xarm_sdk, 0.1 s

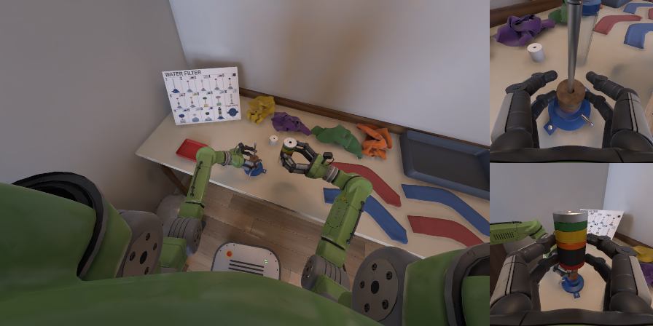R 490 -92 264, 42 91 0, 91 -42 0, 40, tips 18 -28 146, 18 28 146, -18 28 146, -18 -28 146. L 553 37 96, 43 -75 -50, -86 -50 1, 43, tips 18 29 146, 18 -29 147, -18 -30 147, -18 29 146. Base. Camera 100 11 786, 52 9 -85, 16 -99 0
right.set_servo_cartesian([490.3, -92.1, 264.2, 120.5, -89.8, 124.6])
right.set_gripper_position(267)
right.move_thumb(18.1, -27.5, 146.1)
right.move_index(18.4, 28.1, 146.1)
right.move_middle(-18.4, 27.7, 145.8)
right.move_ring(-18.4, -27.6, 145.8)
left.set_servo_cartesian([553.2, 36.5, 95.9, 178.7, -60.1, -58.7])
left.set_gripper_position(288)
left.move_thumb(18.3, 29.3, 146.4)
left.move_index(18.4, -29.4, 146.6)
left.move_middle(-18.4, -30.3, 146.7)
left.move_ring(-18.4, 29.4, 146.4)
base.move(0.0, 0.0, 0.0)

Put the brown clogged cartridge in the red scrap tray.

right.set_servo_cartesian([490.0, -92.3, 264.5, 120.1, -89.8, 124.9])
right.set_gripper_position(167)
right.move_thumb(18.2, -19.6, 143.9)
right.move_index(18.4, 15.7, 143.0)
right.move_middle(-18.4, 15.5, 142.6)
right.move_ring(-18.4, -15.4, 142.6)
left.set_servo_cartesian([553.1, 36.2, 99.7, 178.7, -60.1, -58.7])
left.set_gripper_position(237)
left.move_thumb(18.3, 25.8, 146.4)
left.move_index(18.4, -25.6, 146.3)
left.move_middle(-18.4, -27.9, 146.5)
left.move_ring(-18.4, 25.5, 146.4)
